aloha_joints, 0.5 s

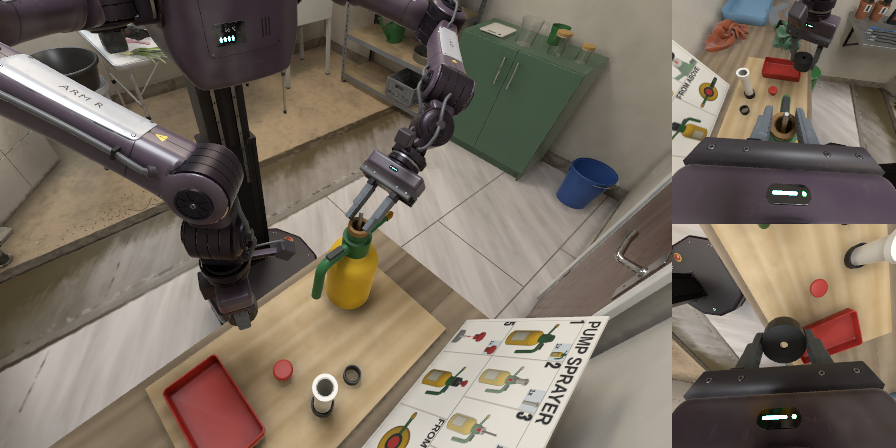R joints 105 41 -127 93 -63 10 -113, 508 -253 182, -1 0 -100, 96 -29 -1, 57. L joints 68 44 -78 96 -42 16 -123, 532 -7 276, 10 -81 -57, -99 -13 0, 32. Torso joints 885. Base. Camera 801 -316 729, -48 44 -76, 62 78 7
[1.182, 0.772, -1.355, 1.675, -0.737, 0.274, -2.148, 0.29, 1.832, 0.723, -2.219, 1.625, -1.091, 0.171, -1.968, 0.51, 0.885, 0.000, 0.000, 0.000]

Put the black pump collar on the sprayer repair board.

[1.181, 0.771, -1.356, 1.674, -0.734, 0.273, -2.149, 0.29, 1.541, 0.653, -2.198, 1.418, -0.930, 0.069, -1.717, 0.40, 0.885, 0.000, 0.000, 0.000]
